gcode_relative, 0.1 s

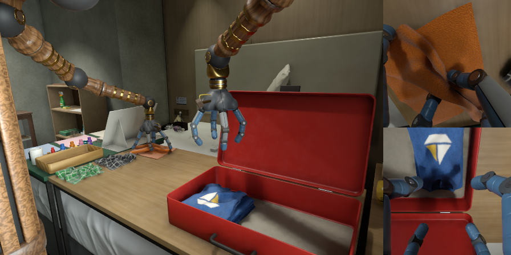R 514 -305 258, 0 0 -100, 69 73 0, 115, tips 0 -68 179, 67 0 179, 0 67 179, -67 0 179. L 776 368 40, 0 0 -100, -85 -52 0, 7, tips 0 13 180, 117 0 176, 0 -14 181, -123 0 175. Base. Camera -184 -768 502, 75 63 -23, 64 -77 -4

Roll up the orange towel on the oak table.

T1 G91 G1 X0.0 Y0.0 Z0.0 A0.0 B0.0 C0.0 S114.8
T2 G91 G1 X1.5 Y-12.1 Z0.2 A0.0 B0.0 C0.0 S0.1
